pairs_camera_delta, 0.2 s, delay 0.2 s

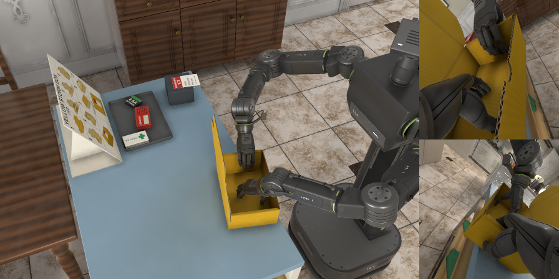R 145 73 1535, 1 68 73, 10 73 -68, 21, tips 14 37 101, 18 71 106, 3 71 105, -11 74 102, -23 71 92. L 152 203 1443, 4 69 72, 79 42 -45, 61, tips 12 -3 104, 18 -76 105, 3 -77 105, -10 -76 102, -23 -77 91. Base. Camera 2046, -1 -67 -74

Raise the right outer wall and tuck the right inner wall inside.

R: position x=+0 y=+9 z=+5 rotation rx=+14.3 ry=-1.1 rz=+1.1 grip=-14 thumb thumb_x=+2 thumb_y=+18 thumb_z=-10 index index_x=-1 index_y=-11 index_z=-2 middle middle_x=+0 middle_y=-11 middle_z=-2 ring ring_x=+0 ring_y=-5 ring_z=+0 little little_x=+0 little_y=-1 little_z=+0 | L: position x=+1 y=+6 z=+5 rotation rx=-0.6 ry=+0.9 rz=-0.8 grip=+3 thumb thumb_x=+0 thumb_y=-1 thumb_z=+0 index index_x=+0 index_y=+0 index_z=+0 middle middle_x=-1 middle_y=-7 middle_z=+2 ring ring_x=+0 ring_y=+0 ring_z=+0 little little_x=-1 little_y=+0 little_z=-1 | base forward=+0 left=+0 turn_left=+0.0
